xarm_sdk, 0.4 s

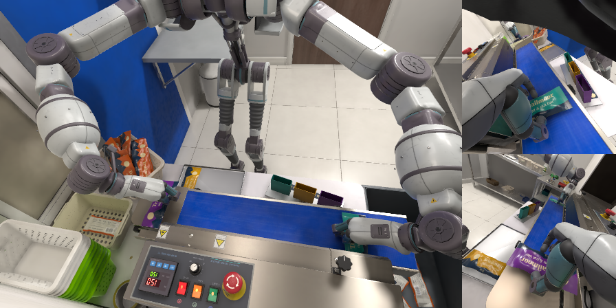R 715 -17 192, -17 -3 -98, -13 99 -1, 34, tips 23 20 141, 24 92 138, 9 56 79. L 659 593 151, -13 -3 -99, -13 99 -2, 32, tips 23 -22 138, 24 -95 140, 9 -54 85. Base. Camera 985 414 916, -55 -29 -79, -32 94 -12
right.set_servo_cartesian([715.0, -17.5, 192.5, -179.4, -10.0, -172.8])
right.set_gripper_position(239)
right.move_thumb(23.2, 20.1, 141.4)
right.move_index(24.1, 92.1, 138.0)
right.move_middle(9.0, 55.9, 78.6)
left.set_servo_cartesian([658.9, 592.7, 151.2, -179.1, -7.7, -172.4])
left.set_gripper_position(231)
left.move_thumb(23.0, -21.7, 138.5)
left.move_index(23.8, -94.8, 139.6)
left.move_middle(8.9, -54.2, 85.3)
base.move(0.0, 0.0, 0.0)

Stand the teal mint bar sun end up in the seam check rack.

right.set_servo_cartesian([715.0, -17.4, 192.5, -179.4, -10.0, -172.8])
right.set_gripper_position(128)
right.move_thumb(24.2, 30.2, 139.4)
right.move_index(25.0, 84.7, 136.0)
right.move_middle(8.9, 55.9, 78.4)
left.set_servo_cartesian([657.8, 592.9, 154.5, -179.1, -7.7, -172.4])
left.set_gripper_position(124)
left.move_thumb(24.1, -28.5, 136.5)
left.move_index(24.9, -87.6, 137.4)
left.move_middle(8.9, -55.1, 83.2)
base.move(-0.1, 0.0, 0.0)
